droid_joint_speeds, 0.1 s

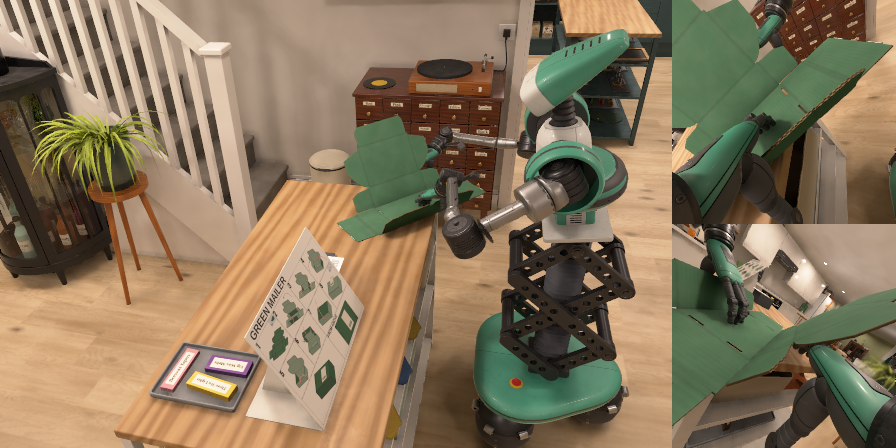R joints 13 45 3 83 107 -68 -71, 505 -324 804, 20 44 -88, 54 70 47, 96, tips 15 -36 106, 20 130 107, 4 130 108, -12 131 104, -30 124 84. L joints 70 26 -84 111 45 -64 34, 403 -82 805, -3 5 -100, -60 80 6, 96, tips 15 35 107, 21 -129 108, 4 -129 109, -13 -130 105, -30 -124 85. Torso joints 220. Base. Camera 248 1603 1884, 25 -80 -55, -96 -26 -6

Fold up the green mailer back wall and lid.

[-0.06, 0.11, -0.02, 0.19, -0.10, 0.06, 0.21, 0.00, 0.000, 0.000, 0.000, 0.000, 0.000, 0.000, 0.000, 0.000, 0.000, 0.000, 0.000, 0.000, 0.000, 0.000, 0.000, 0.00, 0.00, 0.00, 0.00, 0.00, 0.00, 0.00, 0.00, 0.000, 0.000, 0.000, 0.000, 0.000, 0.000, 0.000, 0.000, 0.000, 0.000, 0.000, 0.000, 0.000, 0.000, 0.000, 0.000, 0.000, 0.000, 0.00]
